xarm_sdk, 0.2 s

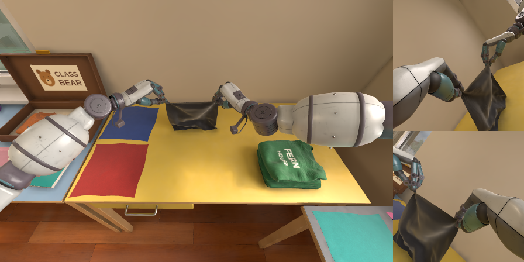R 787 -92 978, 63 33 -71, 63 33 71, 0, tips 19 54 152, 31 64 155, 4 58 154. L 786 152 980, 47 -52 -71, -48 53 -70, 0, tips 18 -54 152, 31 -62 155, 5 -60 153. Base. Head 0 48. Camera 202 0 1423, 67 0 -74, 0 -100 0
right.set_servo_cartesian([786.7, -91.7, 977.8, 135.1, 0.0, 117.6])
right.set_gripper_position(0)
right.move_thumb(19.1, 53.9, 152.3)
right.move_index(30.6, 64.0, 155.4)
right.move_middle(3.9, 58.2, 153.6)
left.set_servo_cartesian([785.9, 152.2, 979.9, -135.3, -0.2, -138.1])
left.set_gripper_position(0)
left.move_thumb(18.1, -53.7, 152.3)
left.move_index(30.7, -61.9, 154.8)
left.move_middle(5.1, -60.2, 153.3)
base.move(0.0, 0.0, 0.0)
head.move(0.1, 48.0)

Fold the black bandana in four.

right.set_servo_cartesian([764.4, -92.3, 959.7, 135.5, -0.2, 119.6])
right.move_thumb(25.7, 84.6, 137.8)
right.move_index(28.1, 38.2, 143.3)
right.move_middle(6.5, 50.0, 148.4)
left.set_servo_cartesian([763.9, 152.2, 960.9, -135.5, -0.2, -138.1])
left.move_thumb(25.5, -85.5, 137.2)
left.move_index(28.1, -38.1, 143.4)
left.move_middle(6.6, -51.1, 148.3)
head.move(0.2, 48.0)
